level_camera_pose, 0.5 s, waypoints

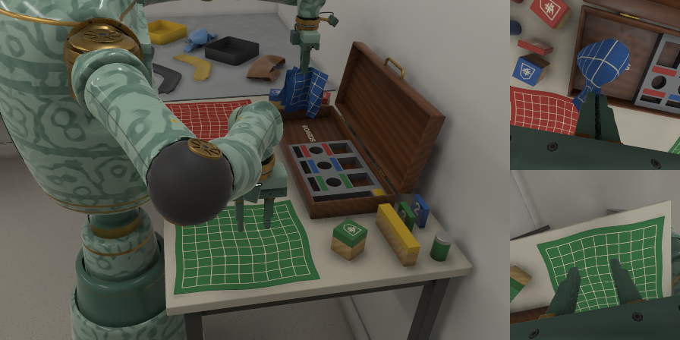R 6 584 683, 0 100 0, -99 0 -17, 41. L 154 530 1327, 0 100 0, 18 0 -98, 3. Base. Camera 1537, 1 56 83, 100 -1 0
R502646421500600500401500483041 L539632582500600500518500402003 B500500500

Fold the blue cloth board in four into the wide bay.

R501646421499600500401499484041 L541644584500600500518500402000
